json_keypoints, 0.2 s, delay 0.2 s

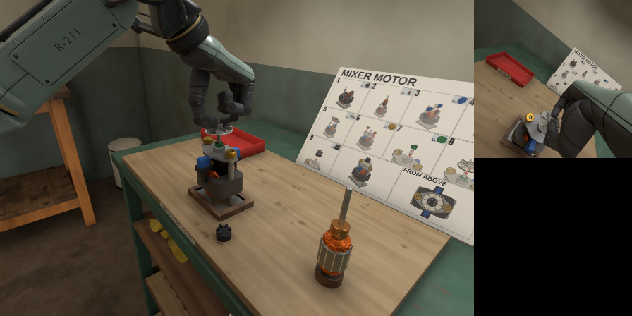R 637 118 185, 0 0 -100, 94 35 0, 1, tips 22 40 129, 24 68 131, 8 52 82, -14 49 73. Camera 524 -346 350, 27 86 -43, 96 -29 2
{"arm": {"points": [637.7, 117.8, 305.3, 627.2, 114.1, 185.3, 647.1, 121.6, 185.2], "thumb": [22.2, 39.5, 129.0], "index": [24.5, 67.6, 131.0], "middle": [8.1, 52.3, 82.1], "ring": [-13.6, 49.1, 73.4]}}

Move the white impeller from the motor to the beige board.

{"arm": {"points": [638.1, 117.9, 312.0, 627.9, 114.3, 192.1, 646.6, 121.4, 191.9], "thumb": [23.2, 48.0, 125.0], "index": [26.5, 59.6, 127.0], "middle": [8.1, 53.5, 77.6], "ring": [-13.7, 50.3, 69.8]}}
